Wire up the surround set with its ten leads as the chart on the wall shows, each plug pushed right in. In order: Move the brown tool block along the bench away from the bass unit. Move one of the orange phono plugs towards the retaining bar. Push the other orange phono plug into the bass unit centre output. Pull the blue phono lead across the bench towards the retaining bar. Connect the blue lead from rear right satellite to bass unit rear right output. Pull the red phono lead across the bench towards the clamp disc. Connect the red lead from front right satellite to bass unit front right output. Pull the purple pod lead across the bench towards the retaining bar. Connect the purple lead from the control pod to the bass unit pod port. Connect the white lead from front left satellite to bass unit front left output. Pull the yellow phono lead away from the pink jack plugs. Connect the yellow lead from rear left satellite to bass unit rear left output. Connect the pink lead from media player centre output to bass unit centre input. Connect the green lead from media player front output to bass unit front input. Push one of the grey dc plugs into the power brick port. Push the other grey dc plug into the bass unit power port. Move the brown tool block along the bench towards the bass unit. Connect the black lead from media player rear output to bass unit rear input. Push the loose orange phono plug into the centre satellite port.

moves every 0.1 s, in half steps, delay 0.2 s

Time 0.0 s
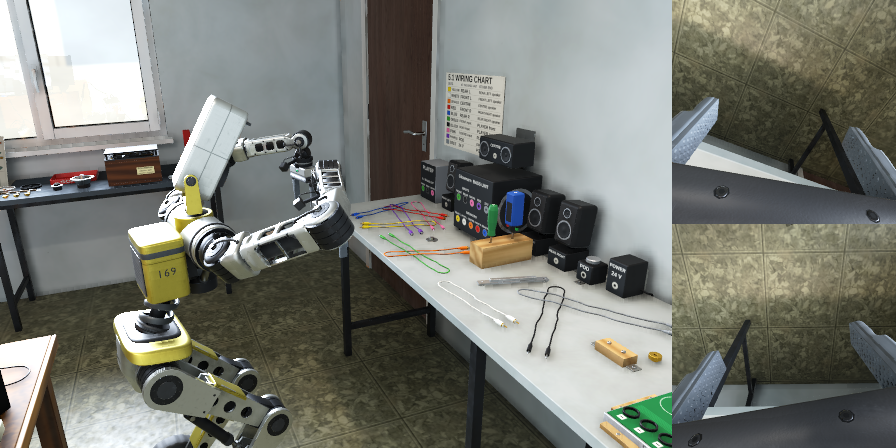C519 R494635585500600500448500585110e496592514 L470632690500600500448500585110e400590699

hold
R500496500 L500496500
R500484500e500484500 L500484500e500484500
R500470500e500468500 L500468500e500468500
R500456500e500458500 L500456500e500458500
R500448500e499456502 L500448500e501454498
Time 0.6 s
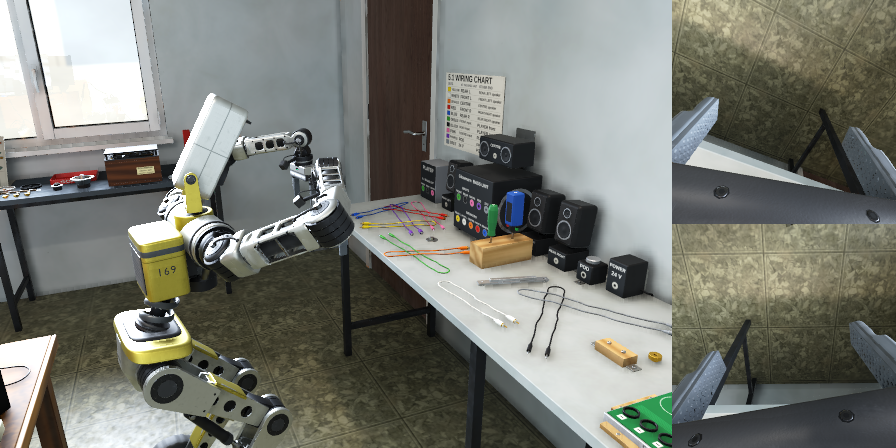C519 R494633585500600500448500585110e496591514 L470630690500600500448500585110e400588699

R500450500e499456502 L500450500e501456498
R500458500e500458500 L500458500e500460500
R500462500e500460500 L500464500e500460500
R500464500e500462500 L500464500e500460500
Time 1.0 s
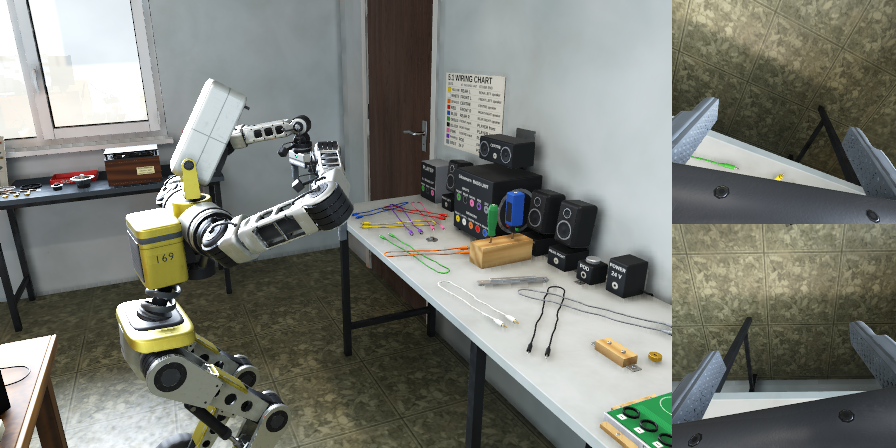C519 R494622585500600500448500585110e495582514 L470619690500600500448500585110e400579698

R500462500e500462500 L500462500e500462500
R500462500e500462500 L500462500e500462500
R500462500e500462500 L500462500e500462500
R500464500e500462500 L500464500e500462500
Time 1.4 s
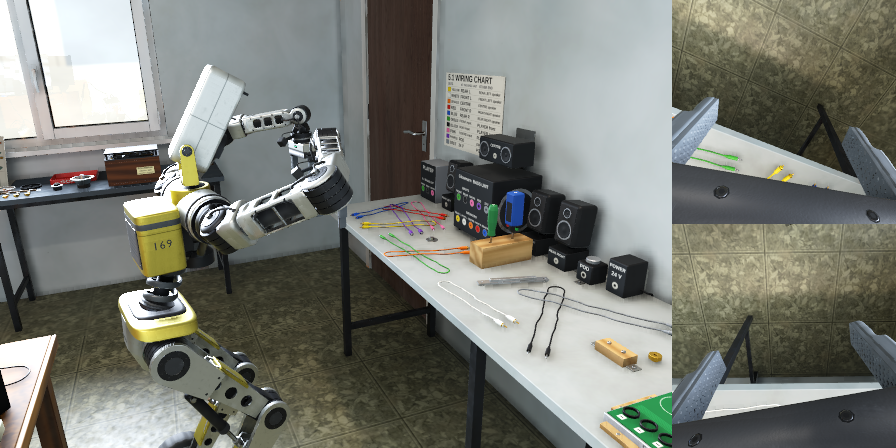C519 R494613585500600500448500585110e495573514 L470610690500600500448500585110e400570698

R500474500e501466498 L500474500e499466504
hold
L500500500
hold
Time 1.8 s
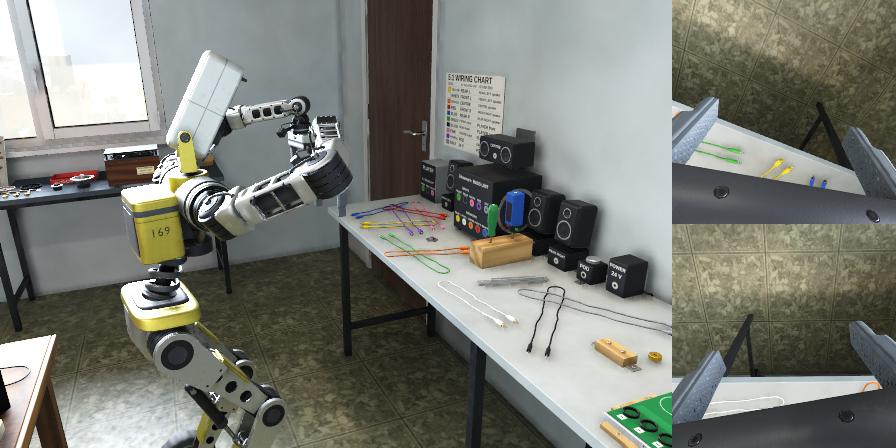C519 R494607585500600500448500585110e496565514 L470604690500600500448500585110e400562699

hold
hold
L487496494504488491488
L475496487510474482475
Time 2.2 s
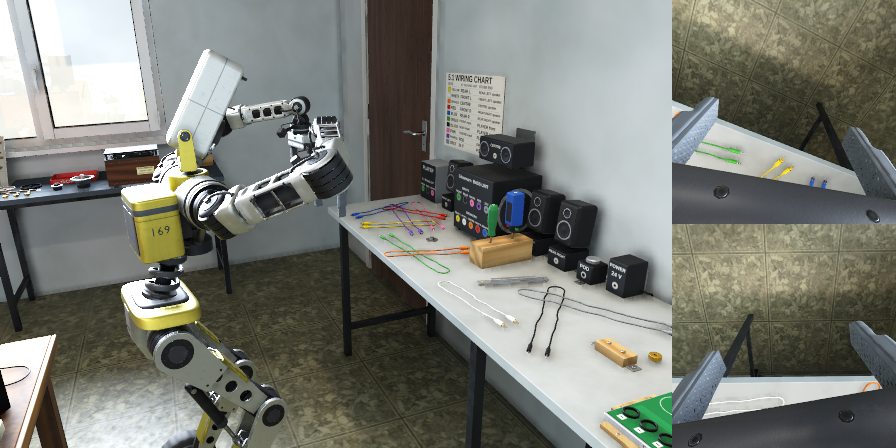C519 R494607585500600500448500585110e496564514 L470604690500600500448500585110e400562699

L469494486509470480500
L470494487509470480488
L470494487508472479500
L469494486506472477487
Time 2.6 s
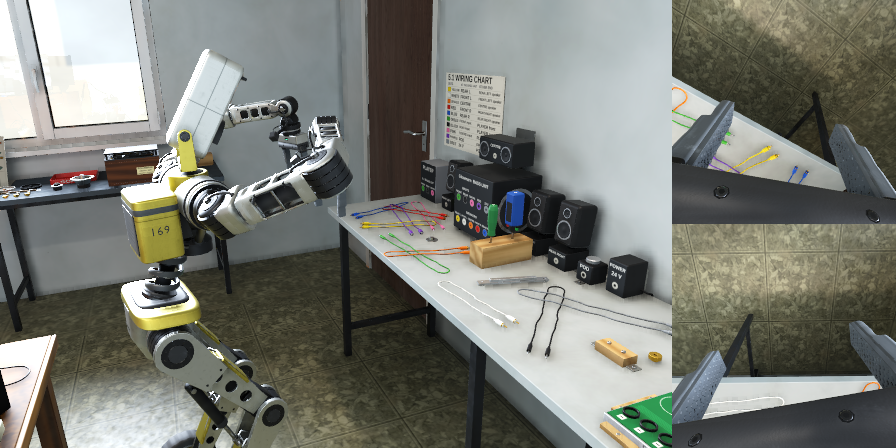C519 R494607585500600500448500585110e496564514 L465603687512599507433503575074e391561701

L469494486504472476500
L469494486504472476488
L469494486503472475500
L470494487502472477487e453504501
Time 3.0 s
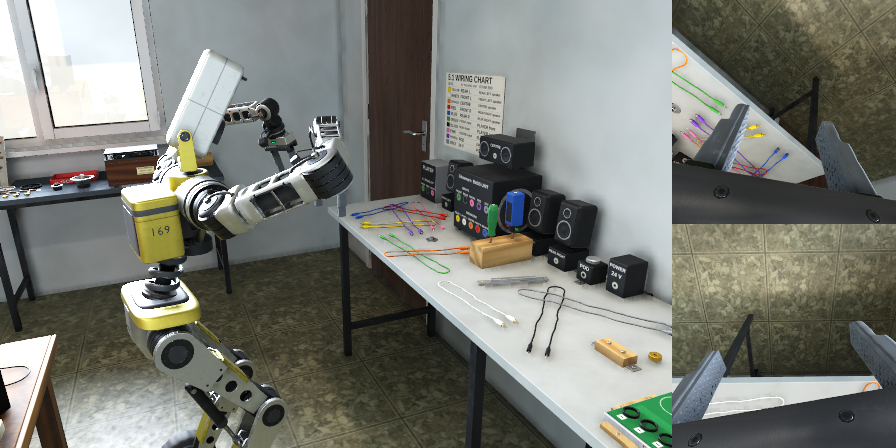C519 R494607585500600500448500585110e496564514 L458602684527595516420513559049e380562703

L470494487500472476500e457504499
L469494486501474474488
L469492486499474473500
L470492487494470474500
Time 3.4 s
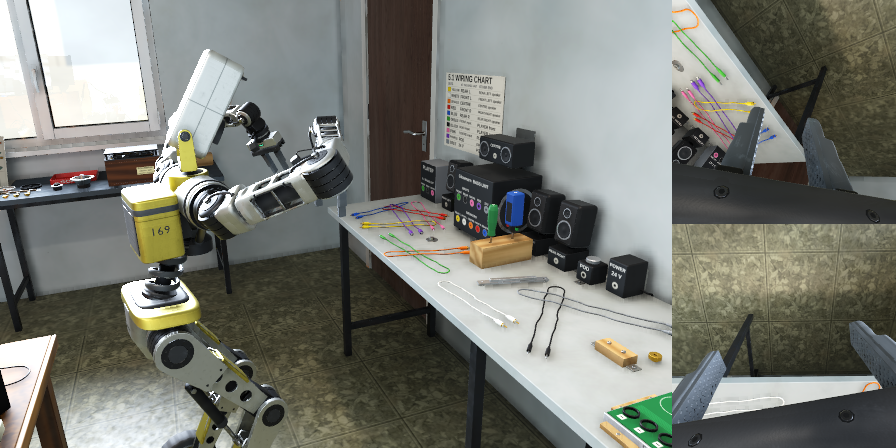C519 R494607585500600500448500585110e496564514 L451601681540588524413528542024e369563704

L481496492478450472500
L494500498460428470500
L502500501450418470500e499496497
L502500501449416472500
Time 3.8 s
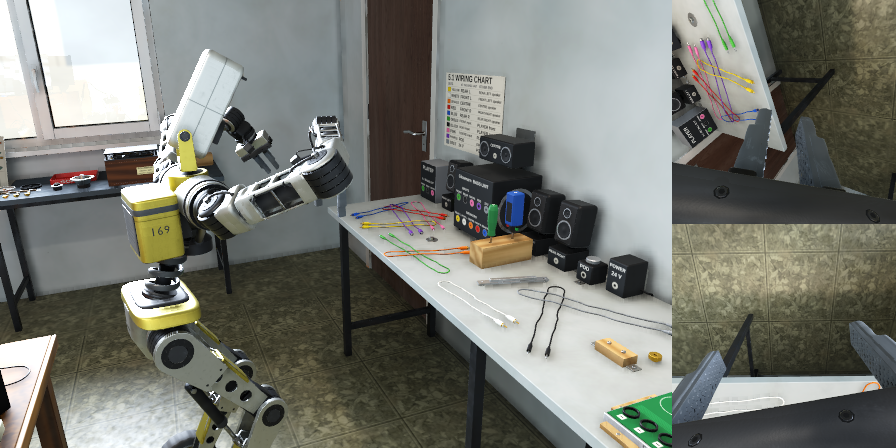C519 R494607585500600500448500585110e496564514 L446599679550581530414549509023e362566704

L500500500450414470500
L500500500448414469500
L500500500448416469500e497496498
L500500500448416469500
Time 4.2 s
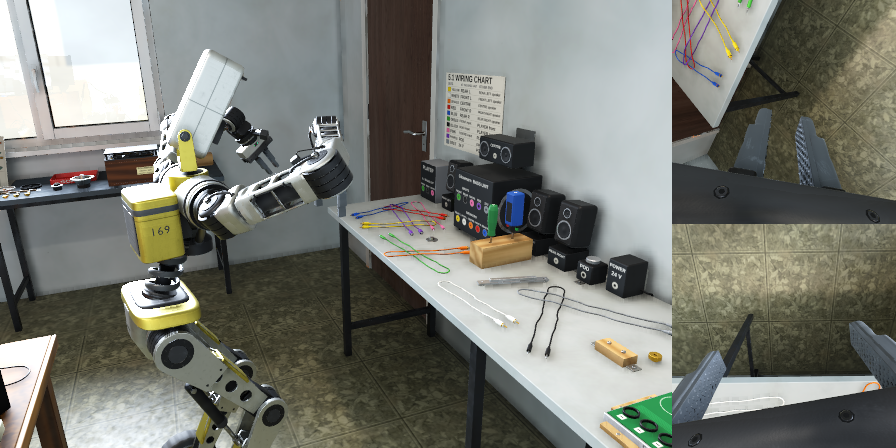C519 R494607585500600500448500585110e496564514 L446599679549582530444556439023e362566704

L500500500451414469500
L500500500451414469500
L500500500448416469500e495496497
L500500500452422471500
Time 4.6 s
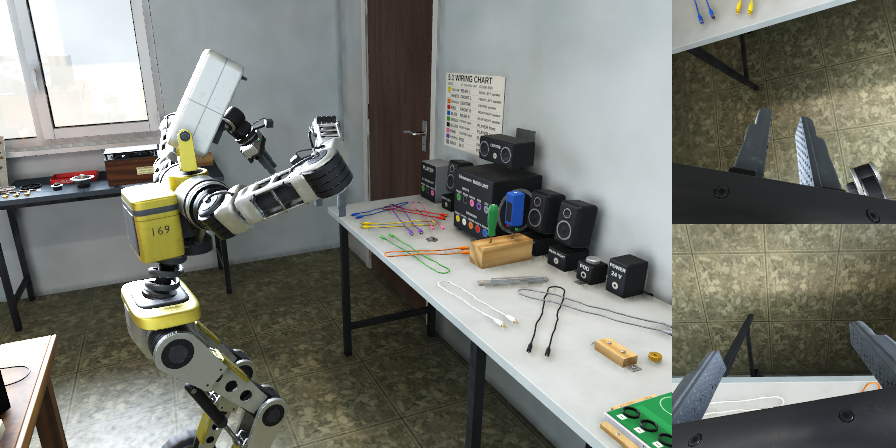C519 R494607585500600500448500585110e496564514 L446600679549582530507531405023e362565704

L500500500471450482500
L500500500490482493500
hold
hold
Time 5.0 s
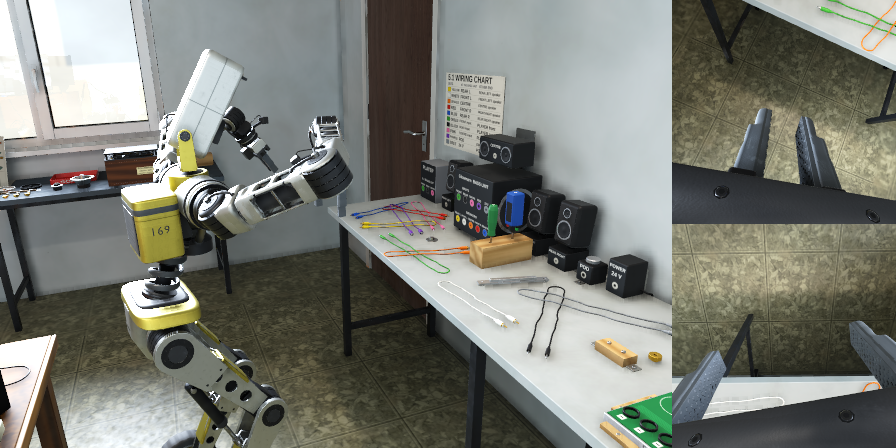C519 R494607585500600500448500585110e496564514 L446600679549582530552500415023e361565704

hold
R497500505502500501500
R489500512505498503500
R481502524509498508500
R473500532512498511500e502496508
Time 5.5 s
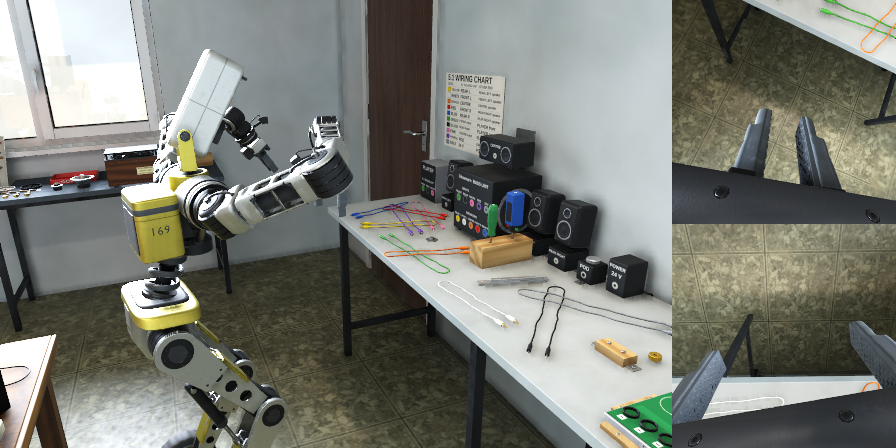C519 R494607585500600501448499585110e496564514 L446599679549582530552500415023e361565704

R467498540517496514500e500494510
R457496548520496516500e503498509
R450494555522498520500e505500513
R442488562525498524500e506500516
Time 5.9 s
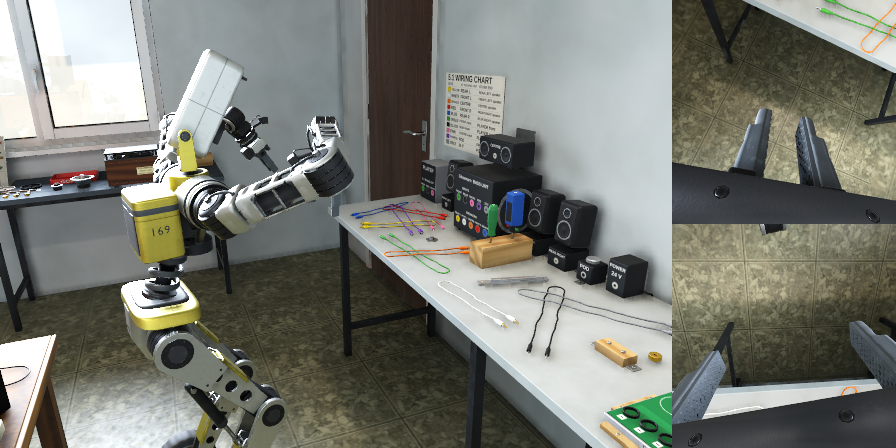C519 R488607592492599509446488583110e496564515 L446600679549582530552500415023e361565704

R434482566527498528500e506500519
R427476571529500532500e508500520
R423466573531502536500e507500522
R419456575532506542500e507500522
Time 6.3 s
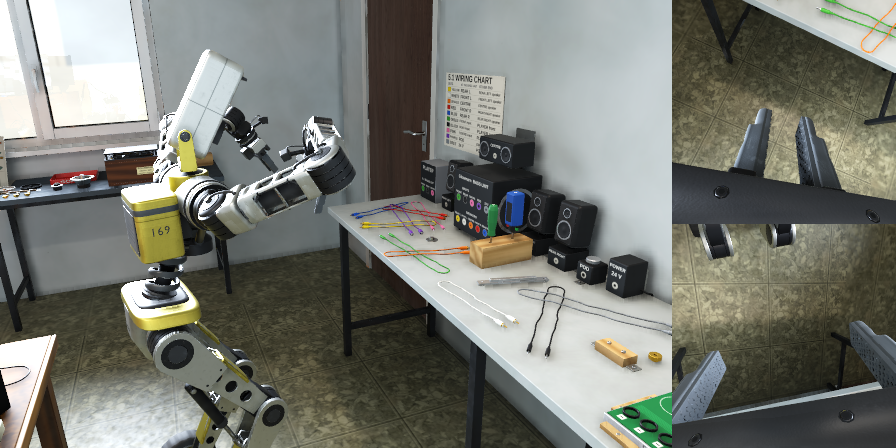C519 R476605605474593527449463578110e498564519 L446600679549582530552500415023e361565704

R419446575532508544500e507502525
R423436576530510548500e509502526
R430426573530514552500e508506530
R438420572527518555500e508508530
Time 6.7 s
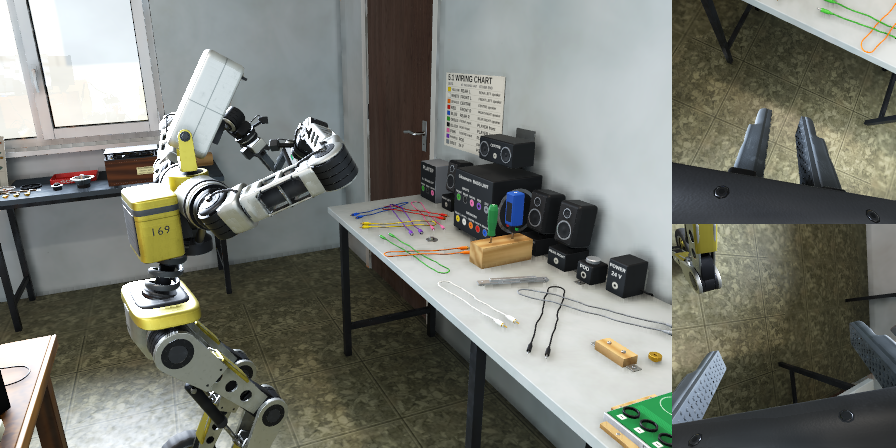C519 R459595622451573548468434567110e499563525 L446599679549582530552500415023e361565704

R449416570524522556500e507506532
R462414569522524559500e509508533
R479414566519528560500e509510533
R496422563514532561500e508510535
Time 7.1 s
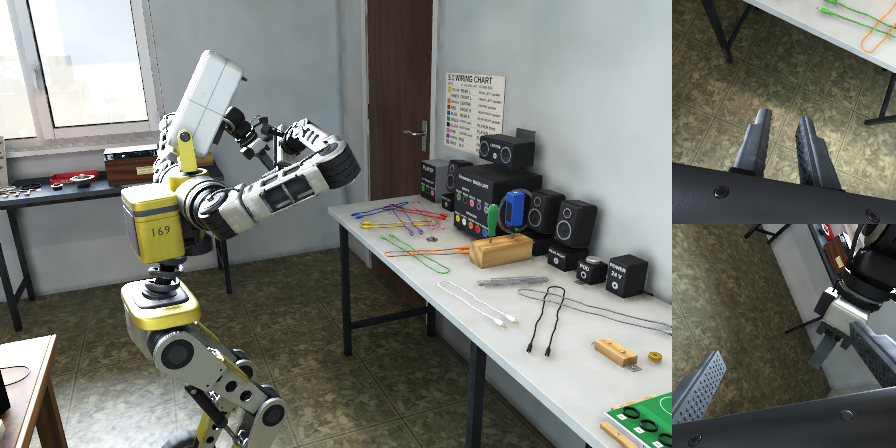C519 R445578637436538567506416554110e501564532 L446600679549582530552500415023e361565704

R509432560508534562500
R523446558504536561500
R537460552499538558500
R547478547494540554500e503512534
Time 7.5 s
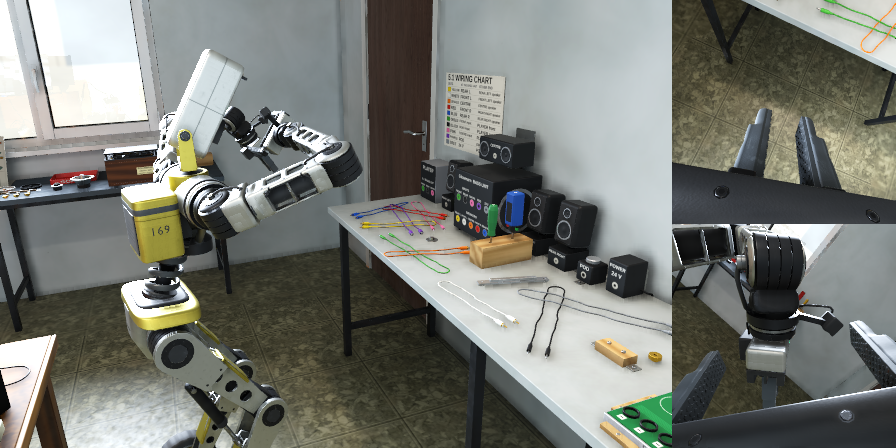C519 R443561651445502583554425538110e502566540 L446599679549582530552500415023e361565704

R552498544491542552500e504518537
R554518538485542550500e501516537
R556532529481542548500e500514534
R552546519478542543500e499510533
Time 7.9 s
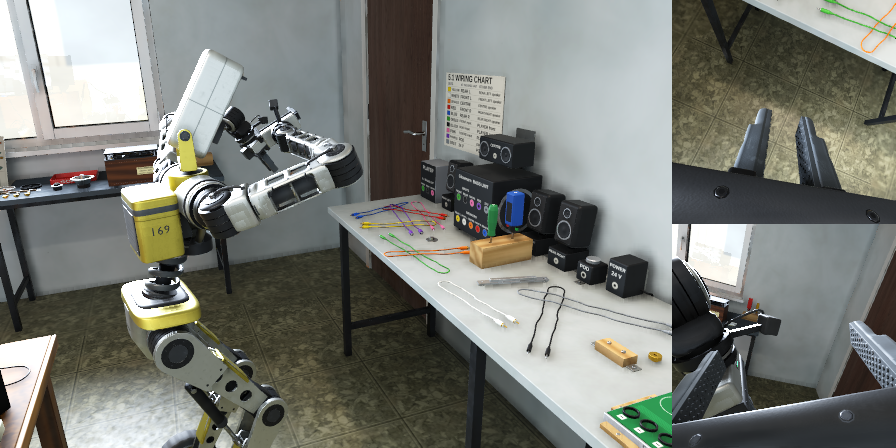C519 R452556662475488596588457518110e503568547 L446600679549582530552500415023e361565704

R546558510474540538500e499512533
R540564501473538532500e497514532
R536568493471536528500e497512529
R529570486470534526500e497512529
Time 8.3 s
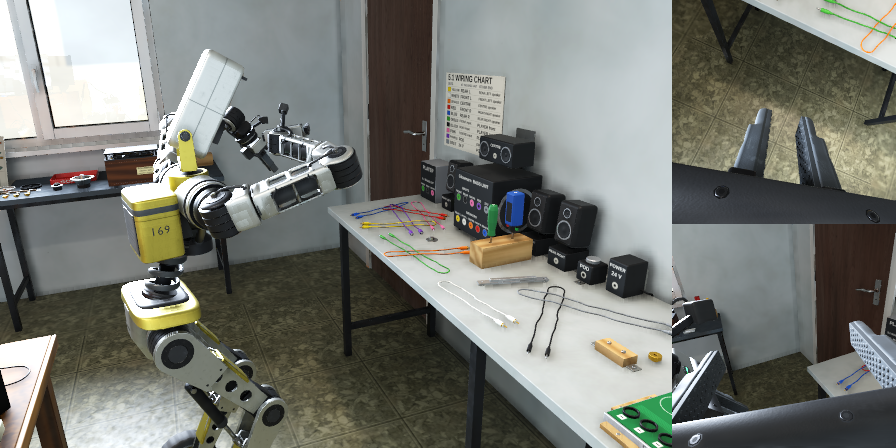C519 R464566667507502600599490493110e503571555 L446599679549582530552500415023e361565704

R522570479469532520500e498514528
R517566473469528517500e496510524
R513560470471524514500e495508521
R510554468473522511500e496508519
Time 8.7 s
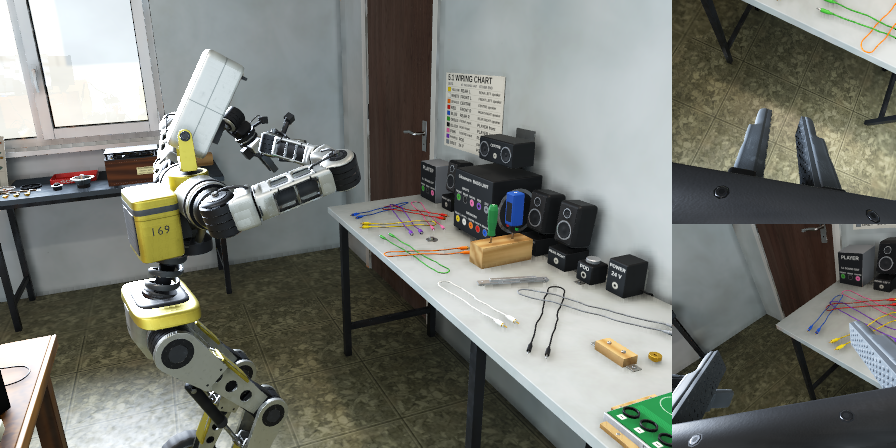C519 R470581664530527592595505468110e502574561 L446599679549582530552500415023e361565704

R506548467476520510500e495506518
R503540471478516507500e497508515
R501532474481512504500e497508515
R500526476483510503500e496504512
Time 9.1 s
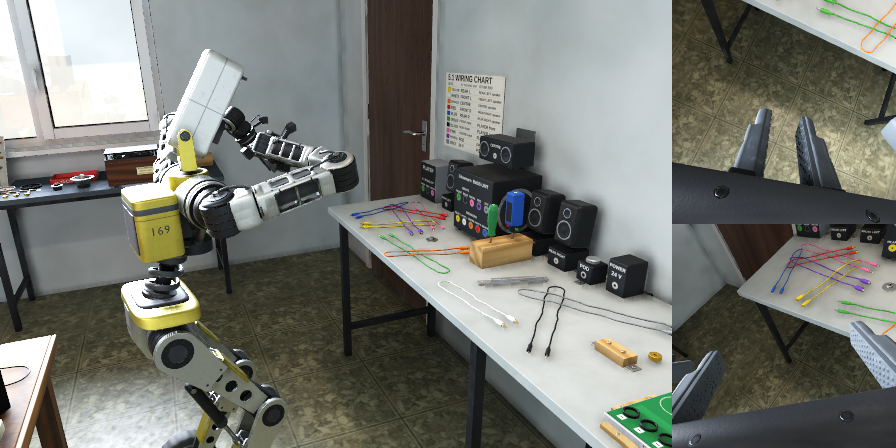C519 R472593657541548578587505451110e502576565 L446600679549582530552500415023e361565704

R501520481488508504500e497502508
R502512487492506502500e499504504
R500506493494504501500
hold
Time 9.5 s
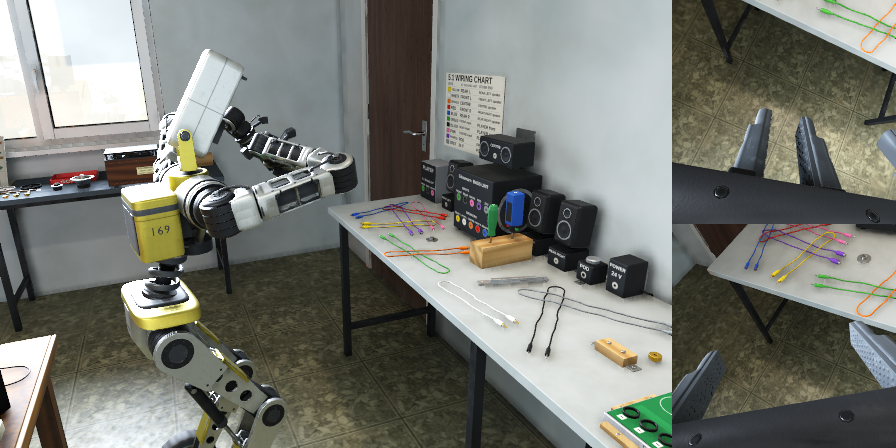C519 R472599652545558568583501444110e501577567 L446599679549582530552500415023e361565704

hold
hold
B502500499
B509500495
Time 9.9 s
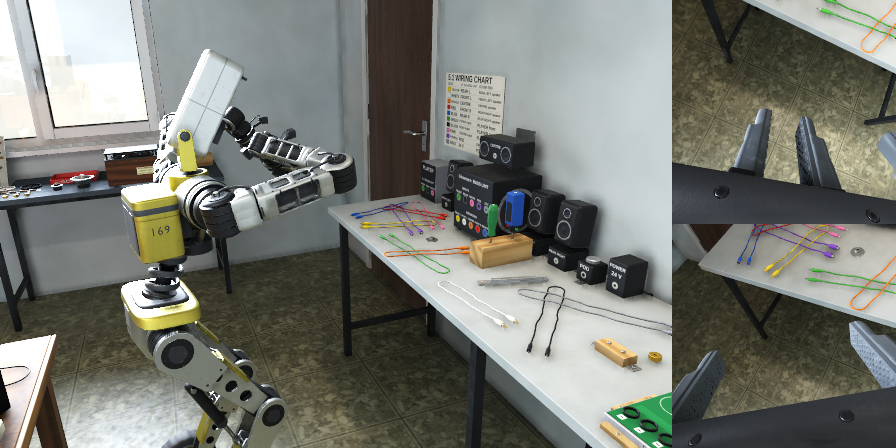C519 R472600651546560566582500443110e501578568 L446599679549582530552500415023e361565704

B519500489
B529500483
B537499478
L503500499 B545499473
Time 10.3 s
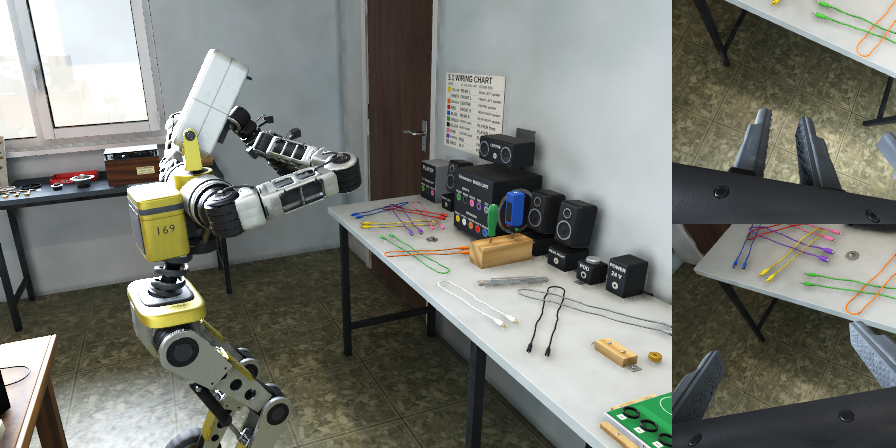C519 R478600652547560565581500441110e504577568 L453599681550582529550500413023e366565706

B552498469
R503502499 L503502499 B558498465
B563498462
B566498461
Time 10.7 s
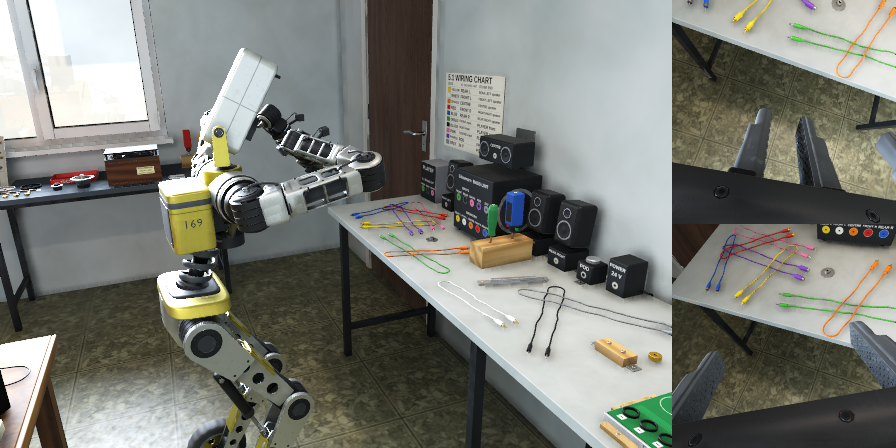C519 R502600654553560560575500434110e519577569 L480599685552582524542500409023e393565717

B567497460
B568497459
B567497460
B564498462
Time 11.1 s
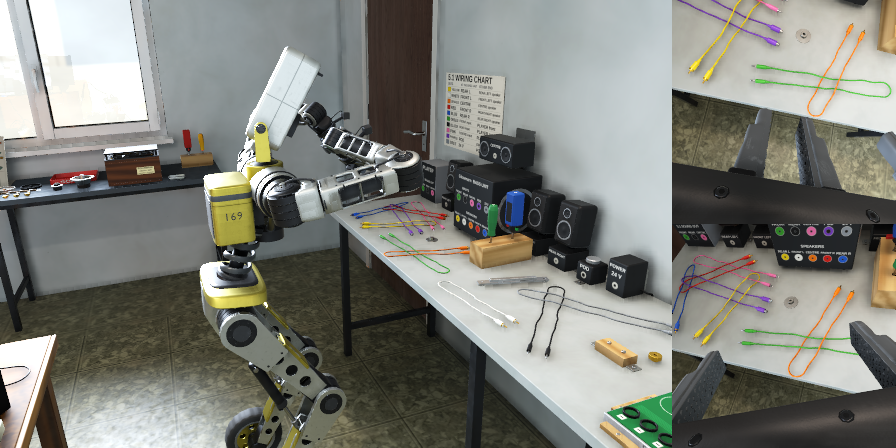C519 R536600654559560553567500426110e542578567 L517600687554582518531500405023e435565730

B560498464
B555498467
B549499471
B541499475
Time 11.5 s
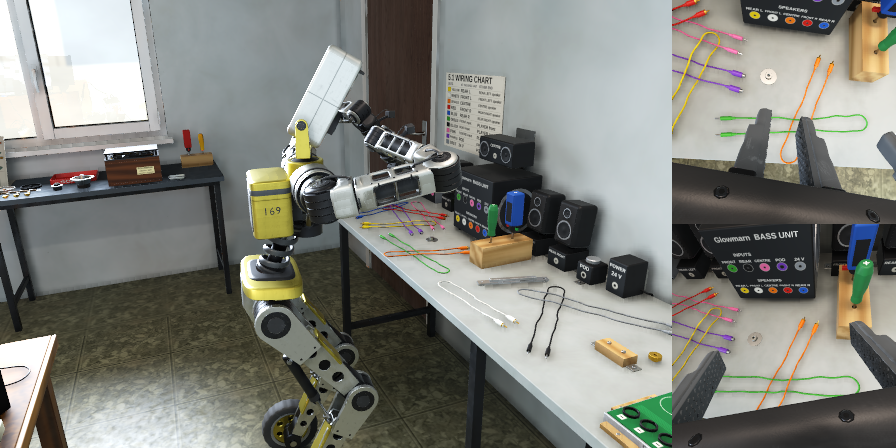C519 R568600650565560546558500418110e564578563 L553600685556582511520500402023e477565737

B533499480
B524500485
L497498501 B514500491
B505500495
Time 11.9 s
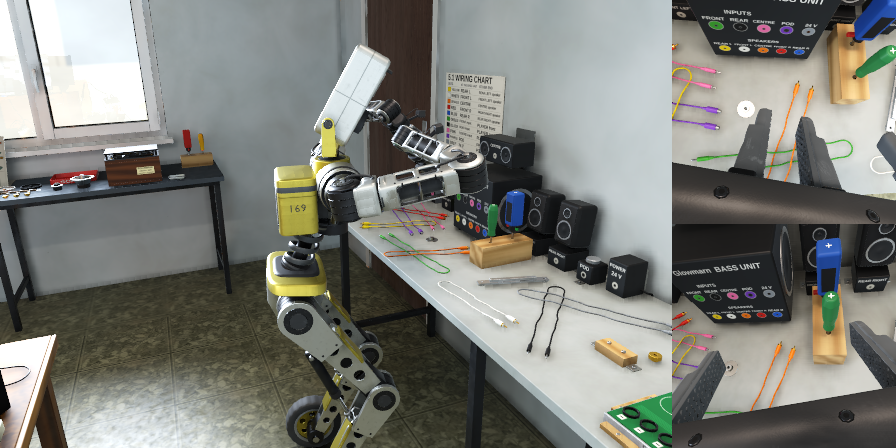C519 R588600646568560541552500414110e579578559 L575600682557582507513500401023e505565739

R497498501 B500500490
B498500477
B498500460
L501500498 B498500447
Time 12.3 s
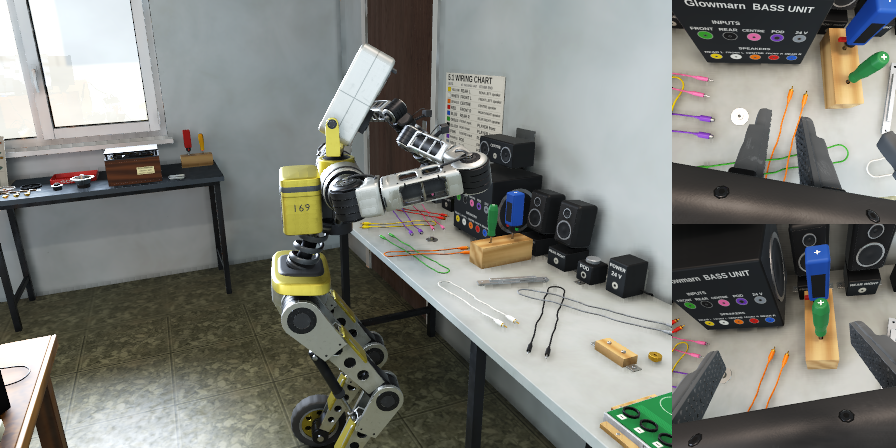C519 R590600643570560539549500413110e581578557 L579599680557582505510500400023e512565739

R499500497 L501500498 B498500437
R499500497 L501500498 B498500432
B498501431
B498501435
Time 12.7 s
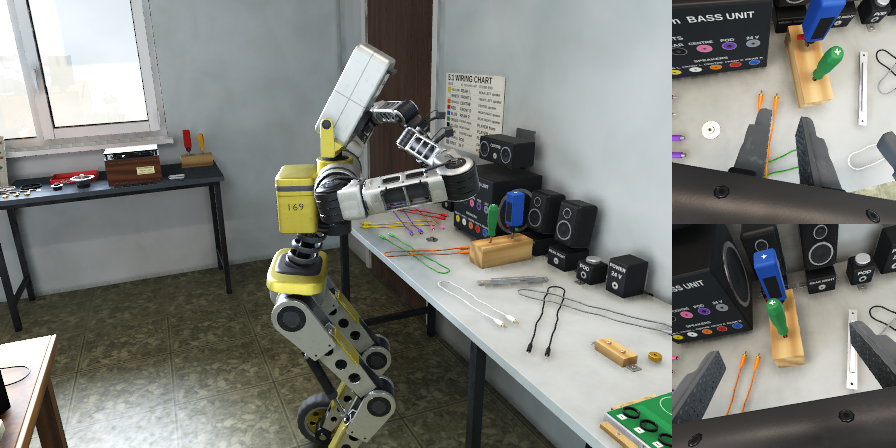C519 R592600626575560527534500406110e570578544 L588599664557582496493500400023e530565734

B498500442
B498500452
B498500465
R501500503 B499500482
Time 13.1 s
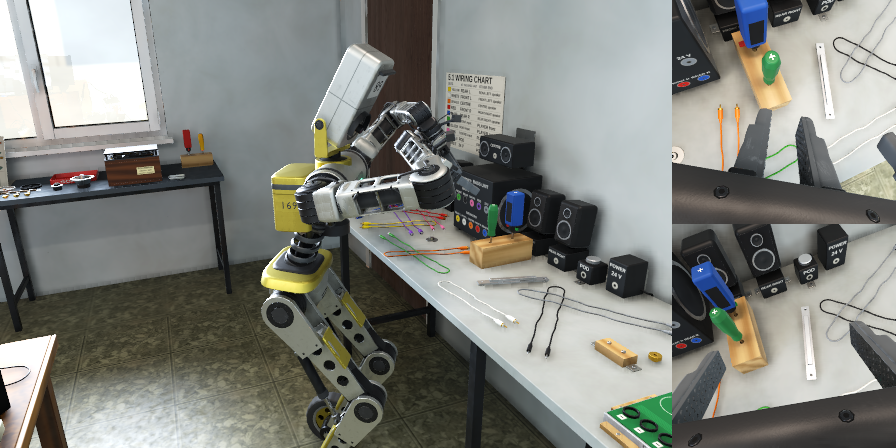C519 R591600606579560512515500401110e553578529 L594599644555582485474500403023e551565724

L501500503
R501500503 L501500503
hold
hold
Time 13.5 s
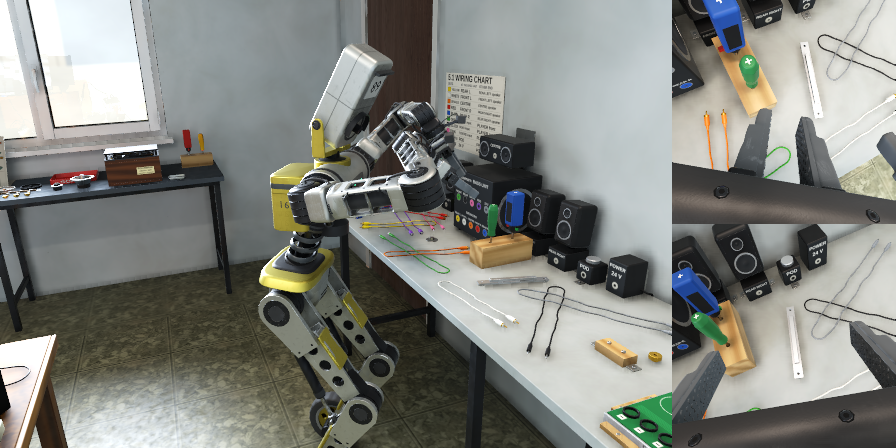C519 R591600601579560508510500401110e546578525 L595599639554582482469500405023e558565720

hold
R511534527499496497500
R521570554500490493500
R527584563501488491500
R525580561503488492500
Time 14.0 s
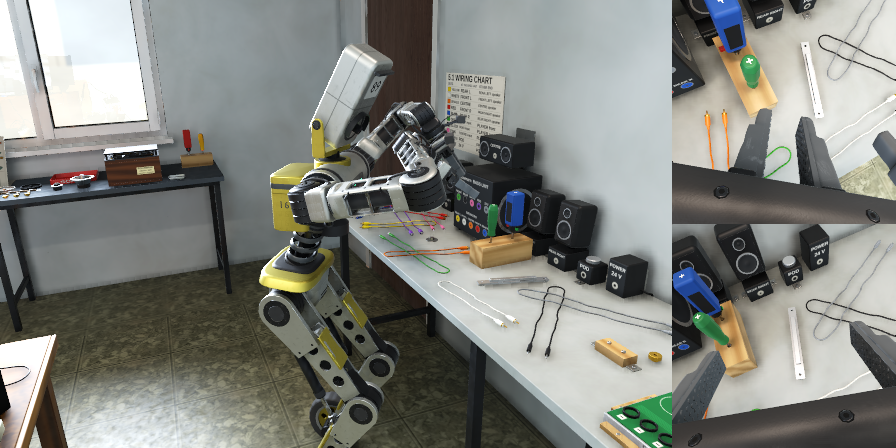C519 R591603604580559509512500401110e548579527 L595599639555582482470500405023e558565720

R525580561503488492500
R525582561503488492500
R524582563503488492500
R524582563503488492500
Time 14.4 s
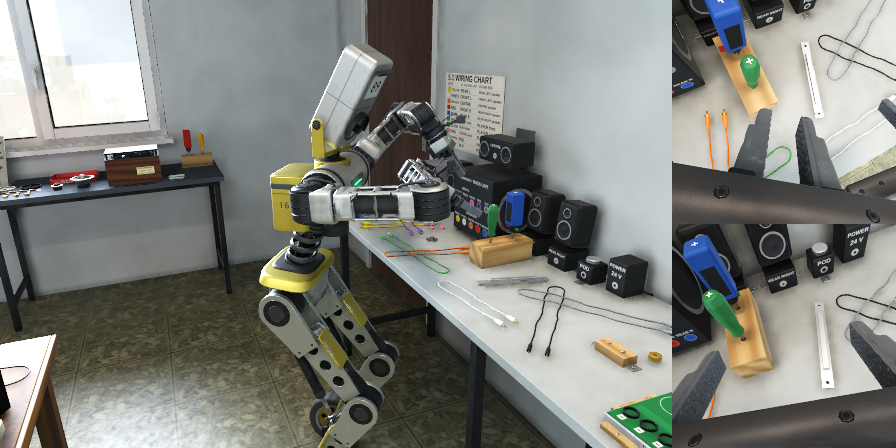C519 R597621617582554517520500402110e553589536 L595599639555582482470500405023e558565720

R525582561501490491500
R525580559503490492500
R521570554502490494500
R516556543502492494500
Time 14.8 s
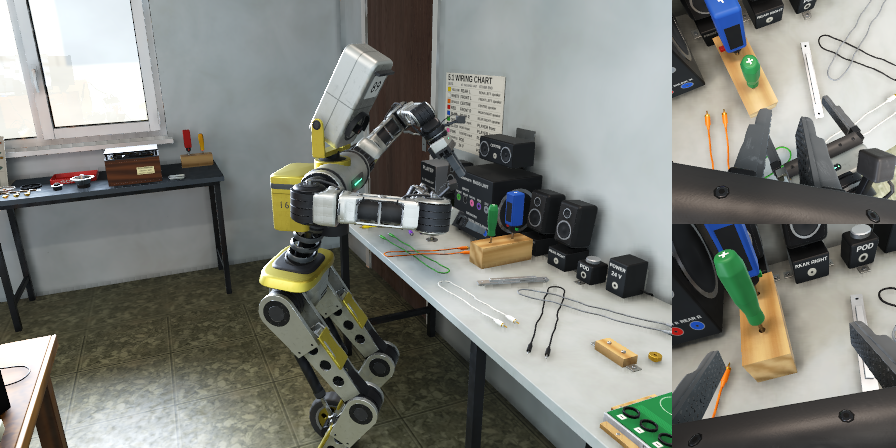C519 R603639631584549525528500404110e555601546 L595599639555582482470500405023e558565720

R510532524502494497500
hold
hold
hold
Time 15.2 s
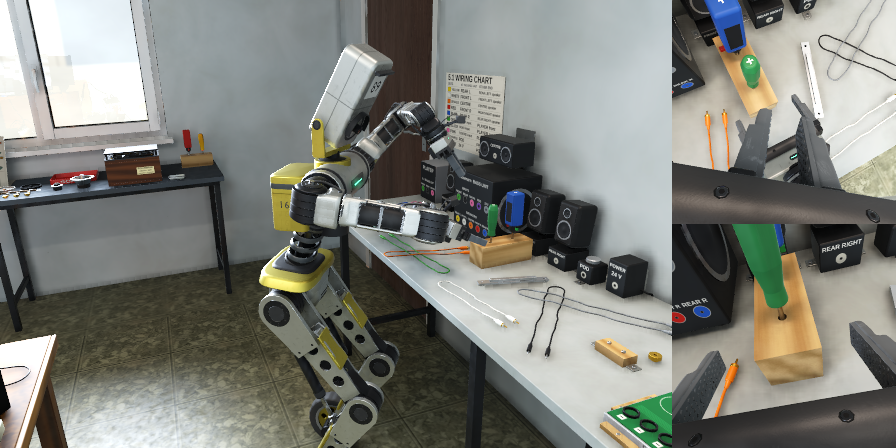C519 R607651640584545530534500406110e555609553 L595599639555582482470500405023e558565720

R512530504
R523560509
R532564513
R539548515
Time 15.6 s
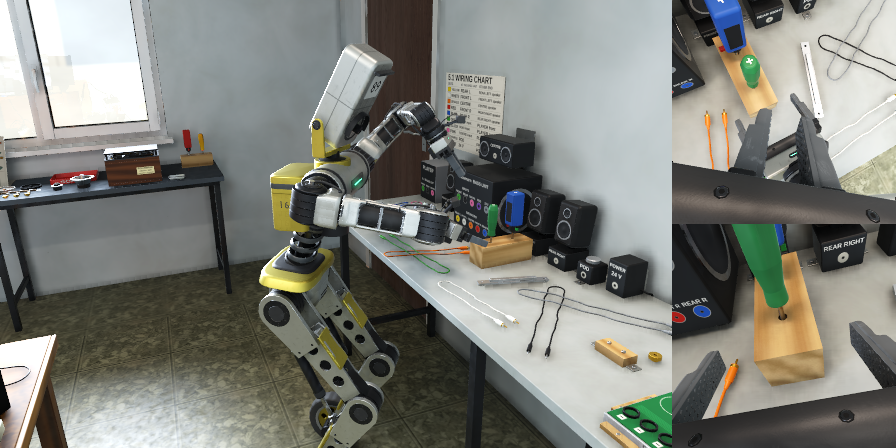C519 R608653640584545531534500406110e555610554 L595599639555582482470500405023e558565720

R545530516
R547516516
R546508517
R540506516
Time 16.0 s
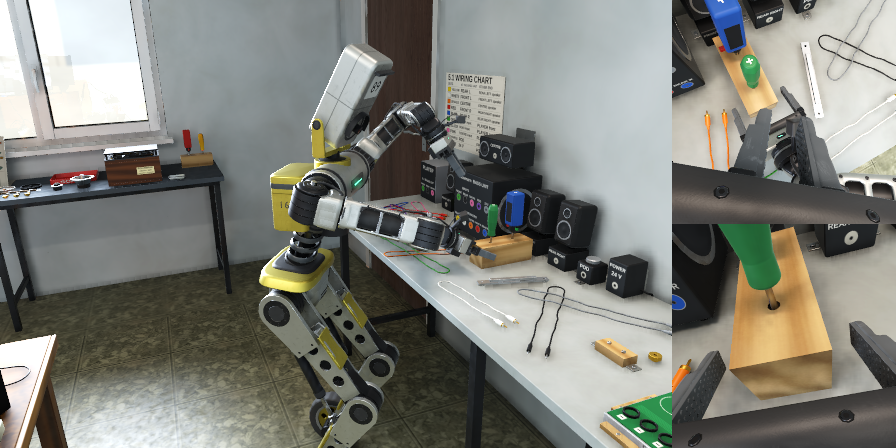C519 R616664643584545531534500406110e553616560 L595599639555582482470500405023e558565720

R525504510
hold
hold
R501498498500500500460
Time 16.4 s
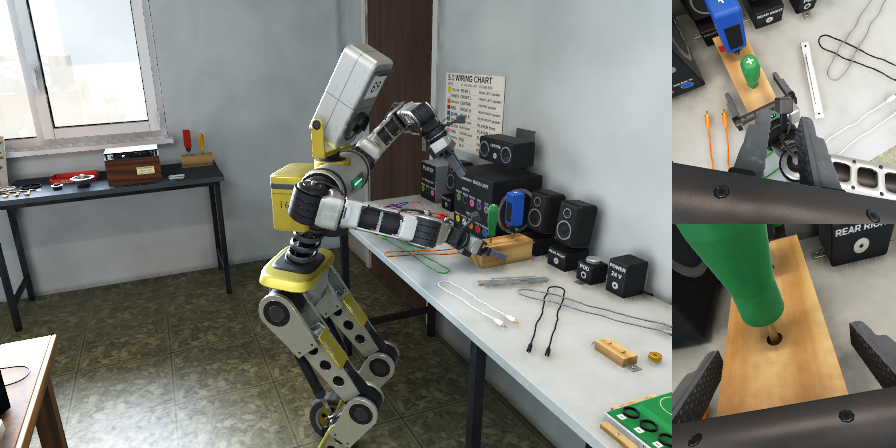C519 R625666646584546531534500406110e553617566 L595599639555582482470500405023e558565720

R501500498500500500460
R500500500500500500460
R501500498500502500460
R500500500500500500490
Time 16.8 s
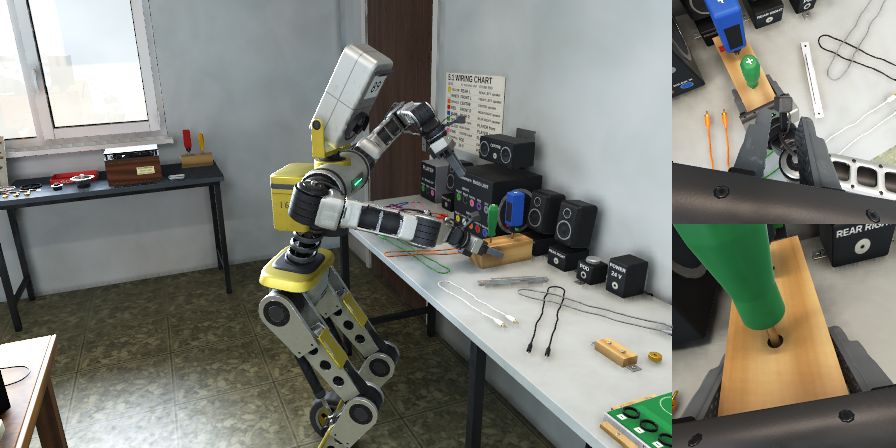C519 R625666647583545531535500406071e553617566 L595599639555582482470500405023e558565720

R500500500500500500490
R500500500500500500490
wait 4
R500486500
R500470500
R501450498
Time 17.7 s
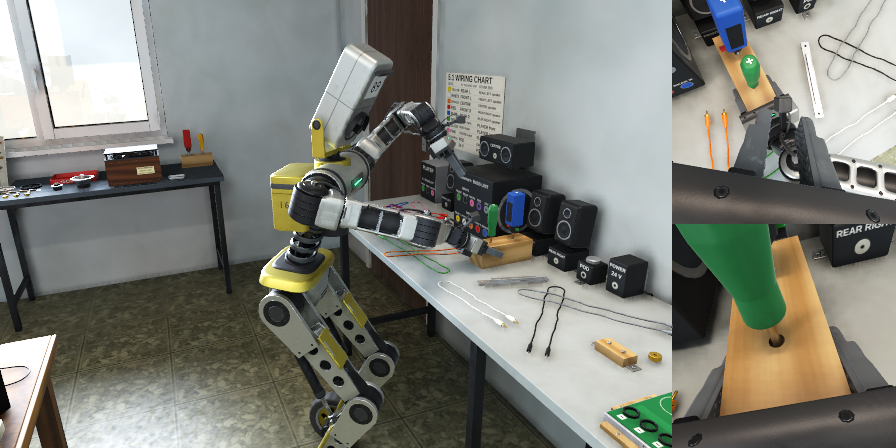C519 R625666646584546531535500406070e553617567 L595599639554582482470500405023e558565720

R501436496
R497430476502502494500
R496434456
R497456434502502494500
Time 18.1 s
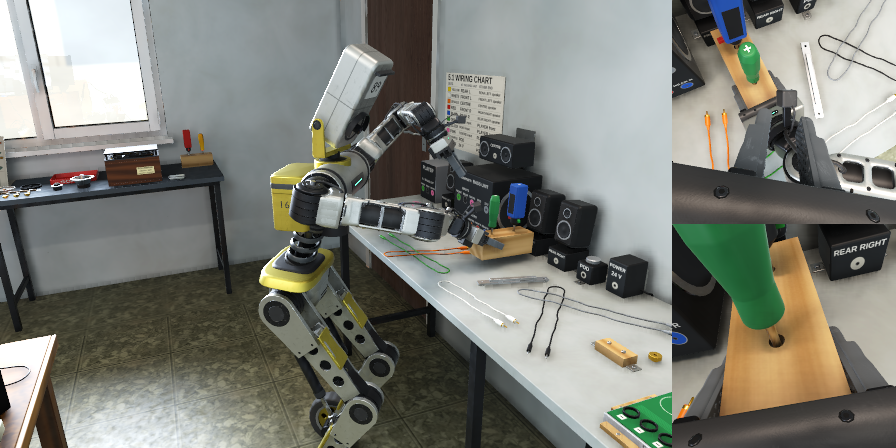C519 R624656645582548530534500406070e555611564 L595599639554582482470500405023e558565720

R497478420502504494500
R497488410
R497490410502504497500
R497490410501504496500
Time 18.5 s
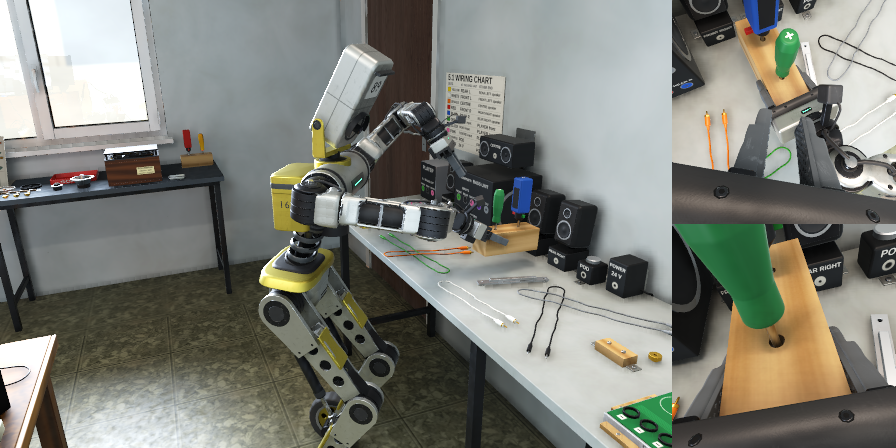C519 R623649630583547528532500405070e555605551 L595599639554582482470500405023e558565720

R497490410502504494500
R495490409502504494500
R495490409501506496500
R496490412
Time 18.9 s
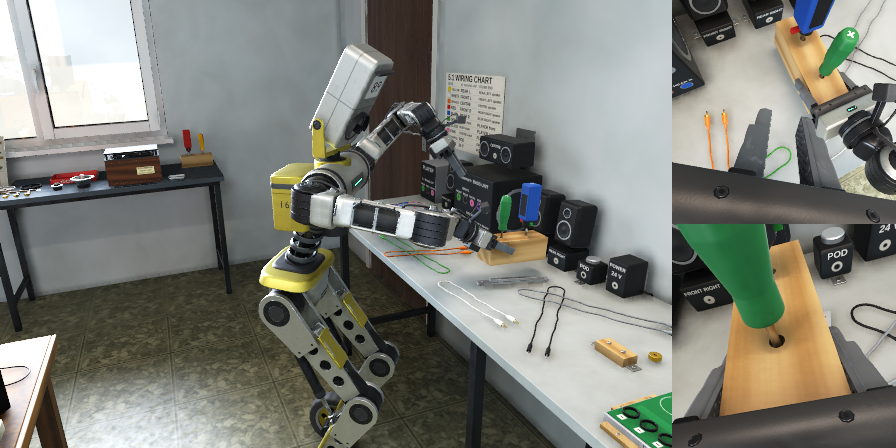C519 R622649611584547526530500405070e552603534 L595599639554582482470500405023e558565720

R496490412502504494500
R495492409502506494500
R494492411
R496492412501504496500
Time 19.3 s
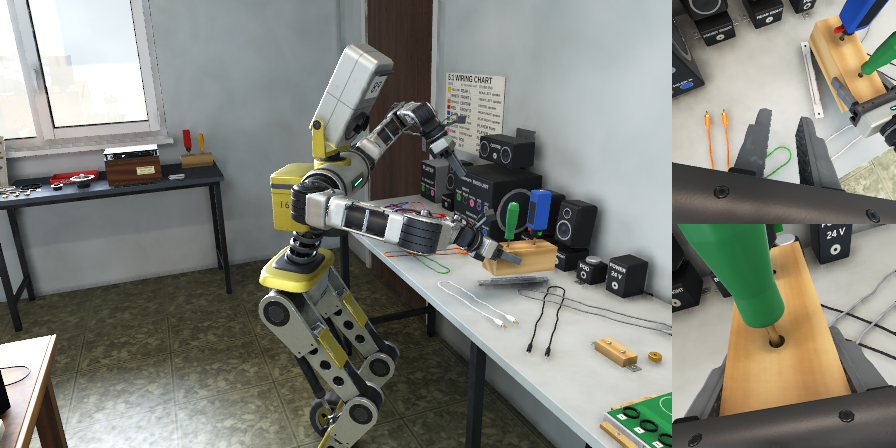C519 R621648591585547524527500404070e544601518 L595599639554582482470500405023e558565720

R497490413501504496500
R497492413501504496500e451486451
R497494417501504496500
R498492447
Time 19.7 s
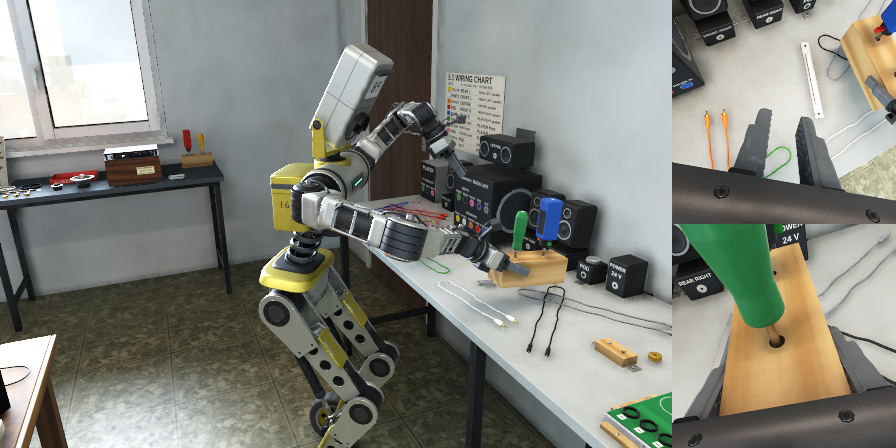C519 R620648572586547521524500403070e534599506 L595599639554582482470500405023e558565720

hold
hold
R501492503501500496500
R499492494502502494500
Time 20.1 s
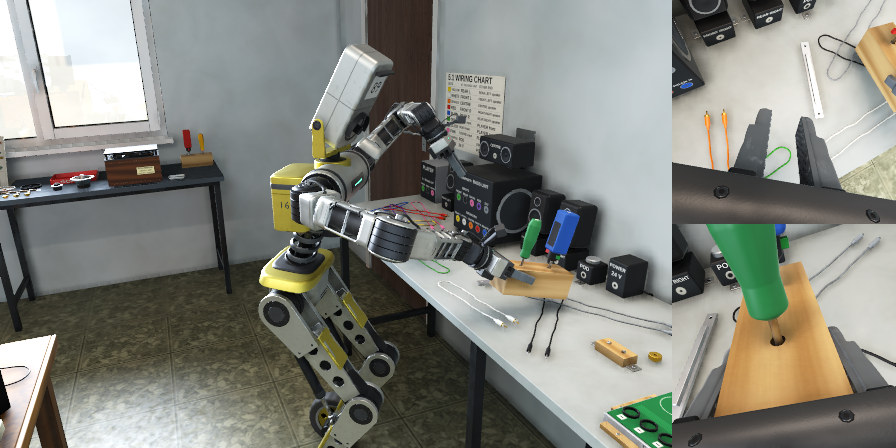C519 R619648562586548520523500403070e528596500 L595599639554582482470500405023e558565720

R499494463503502492500
R499494428501502491500
R498496408500506493500
R498494408501506496500
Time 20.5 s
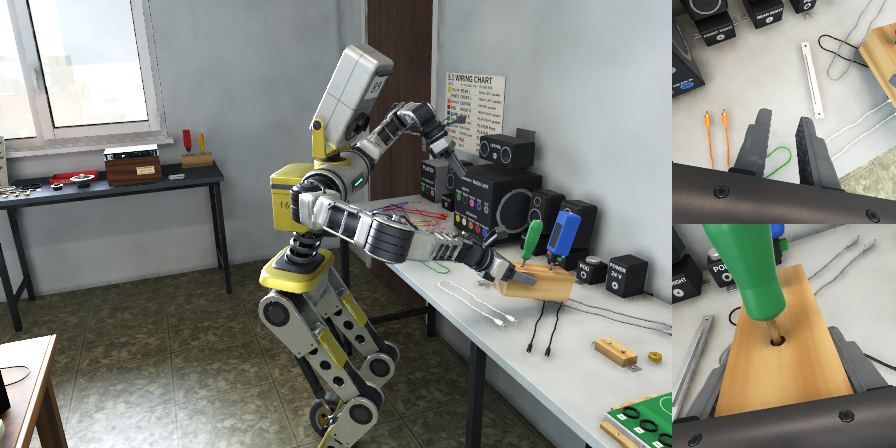C519 R619648557586546520522500402070e526597499 L595600639554582482470500405023e558565720

R498494411501504496500
R500494412501504496500
R498496411501506496500
R498494411
